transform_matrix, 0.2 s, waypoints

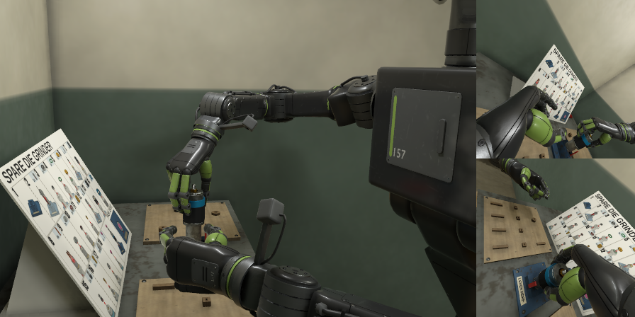R 435 -266 125, -2 2 -100, 82 57 -1, 39, tips 15 19 124, 24 73 126, 6 73 125, -10 42 56, -22 42 51. L 499 -26 162, -18 -98 0, -98 18 0, 25, tips 15 -19 124, 15 -74 125, 7 -43 74, -10 -40 66, -21 -39 59. Base. Camera 651 616 415, -33 -92 -20, -94 33 2
right matrix: -0.566 0.824 -0.020 0.435 0.824 0.567 0.015 -0.266 0.024 -0.007 -1.000 0.125; gripper: 0.039; thumb: 0.015 0.019 0.124; index: 0.024 0.073 0.126; middle: 0.006 0.073 0.125; ring: -0.010 0.042 0.056; little: -0.022 0.042 0.051
left matrix: 0.002 -0.983 -0.184 0.499 0.002 0.184 -0.983 -0.026 1.000 0.002 0.002 0.162; gripper: 0.025; thumb: 0.015 -0.019 0.124; index: 0.015 -0.074 0.125; middle: 0.007 -0.043 0.074; ring: -0.010 -0.040 0.066; little: -0.021 -0.039 0.059
base: 0.000 0.000 0.000

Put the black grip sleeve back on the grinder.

right matrix: -0.566 0.824 -0.020 0.436 0.824 0.566 0.015 -0.266 0.023 -0.008 -1.000 0.121; gripper: 0.025; thumb: 0.016 0.033 0.122; index: 0.023 0.065 0.124; middle: 0.006 0.066 0.124; ring: -0.010 0.043 0.056; little: -0.021 0.041 0.051
left matrix: 0.002 -0.983 -0.184 0.498 0.002 0.184 -0.983 -0.026 1.000 0.002 0.003 0.162; gripper: 0.024; index: 0.015 -0.075 0.126
